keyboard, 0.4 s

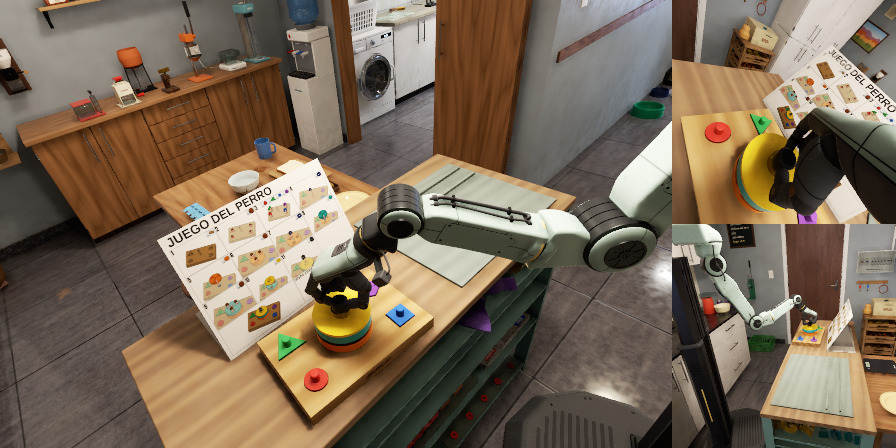R -68 582 507, 0 100 0, -95 0 31, 14, tips 22 33 129, 23 78 130, 8 53 77, -13 50 68. Base. Camera 1590, -8 59 80, 99 13 0

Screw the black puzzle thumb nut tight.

> d1 s1 e29 x14 middle 0 1 -1 ring -1 1 -1
